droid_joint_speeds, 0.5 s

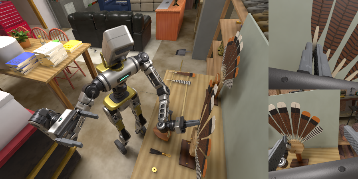R joints 25 54 47 121 -80 83 -10, 367 -360 588, 83 55 -7, 56 -82 11, 110. L joints 47 3 -66 67 -71 -94 -62, 597 112 329, 71 57 41, 40 -81 44, 6. Torso joints 470. Base. Camera 686 -357 1015, -57 42 -71, 67 73 -10

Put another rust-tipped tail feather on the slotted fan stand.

[0.00, 0.00, 0.00, 0.00, 0.00, 0.00, 0.00, 0.00, -0.01, -0.06, -0.01, -0.13, -0.02, 0.00, 0.08, 1.00, 0.000, 0.000, 0.000, 0.000]
